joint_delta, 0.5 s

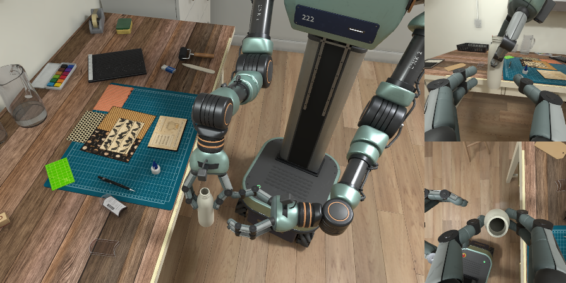R joints 40 -15 74 -6 -90 76, 684 -93 141, 38 14 -91, 34 -94 0, 32, tips 0 -23 145, 12 25 146, -12 26 147. L joints 31 -5 51 85 -64 -7, 658 -26 124, 38 -92 -7, -92 -38 1, 64, tips 0 41 146, 12 -40 147, -12 -40 147. Torso joints 686. Camera 1040 124 833, -58 -33 -75, -49 87 0

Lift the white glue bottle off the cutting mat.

R497497505493498498485t500516494i500488496m500487496 L585456345512539420490t500495500i500505500m500505500
